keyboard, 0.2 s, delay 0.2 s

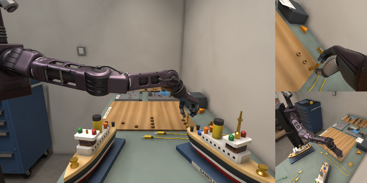R 218 283 658, 5 100 1, 97 -5 23, 22, tips 13 22 104, 20 57 105, 5 57 105, -8 34 55, -18 33 49. Base. Camera 357, 0 26 97, 100 1 0

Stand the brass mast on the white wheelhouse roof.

> f10 thumb 0 -2 0 index 0 1 0 middle 0 2 0 ring 0 0 2 little 0 -1 1
